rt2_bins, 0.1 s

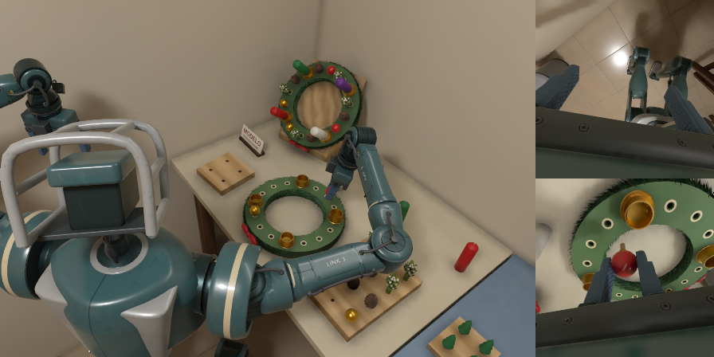R 481 -379 909, 0 25 -97, -100 8 2, 30. L 302 286 1083, 0 0 -100, 0 -100 0, 110. Base. Camera -351 -334 1716, 72 12 -68, 19 -98 2

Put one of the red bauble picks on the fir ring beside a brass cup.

0 139 130 123 127 128 128 192 128 128 128 128 128 128 0 128 128 128
